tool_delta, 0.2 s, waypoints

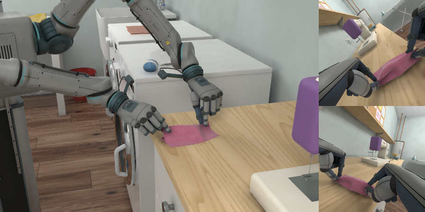R 9 442 881, 65 76 2, 48 -39 -79, 0, tips 21 42 122, 22 56 121, 6 28 81, -8 26 73, -17 29 64. L 132 444 942, 11 98 -17, -50 20 84, 0, tips 21 -39 123, 21 -54 121, 5 -28 81, -8 -26 73, -17 -29 64. Camera 1269, 0 38 92, 100 1 0

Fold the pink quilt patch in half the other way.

R497494504502501502500t500502499i500497499m500500500r500500500l500500500 L500505505500500500500t500500500i500501500m500500500r500500500l500500501
